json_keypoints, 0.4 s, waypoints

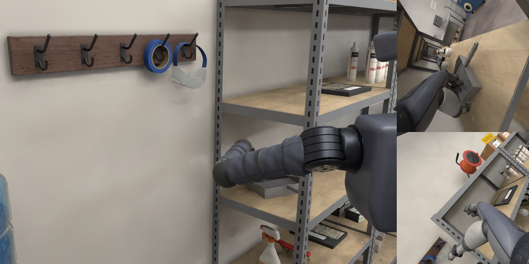R 337 -98 741, 30 95 9, 93 -31 17, 96, tips 15 -12 123, 21 106 124, 4 106 125, -13 107 122, -28 104 102. L 677 248 100, 43 6 -90, -31 95 -8, 33, tips 15 -23 124, 21 -71 126, 4 -71 126, -13 -71 121, -28 -73 110. Camera -882 602 730, 96 -6 -26, -6 -100 1
{"right": {"points": [300.6, -212.1, 730.9, 282.7, -80.0, 731.4, 391.0, -116.3, 751.6], "thumb": [14.9, -12.0, 123.1], "index": [21.1, 105.6, 124.2], "middle": [3.9, 106.3, 125.3], "ring": [-12.6, 106.7, 121.6], "little": [-28.2, 104.3, 102.2]}, "left": {"points": [625.8, 240.1, 207.8, 668.8, 272.5, 97.4, 685.1, 222.7, 101.6], "thumb": [14.8, -23.2, 124.3], "index": [20.8, -70.6, 125.6], "middle": [3.5, -70.9, 125.6], "ring": [-12.9, -70.8, 121.3], "little": [-27.6, -73.2, 109.6]}}

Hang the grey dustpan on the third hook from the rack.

{"right": {"points": [300.0, -211.5, 731.1, 281.9, -79.5, 731.5, 390.2, -115.7, 751.8]}, "left": {"points": [668.2, 206.0, 173.7, 707.7, 240.8, 62.8, 723.6, 191.2, 65.2], "thumb": [15.1, -23.3, 124.3], "index": [20.7, -70.3, 125.6], "middle": [3.6, -70.2, 125.6], "ring": [-12.9, -70.9, 121.3], "little": [-27.6, -72.8, 109.6]}}
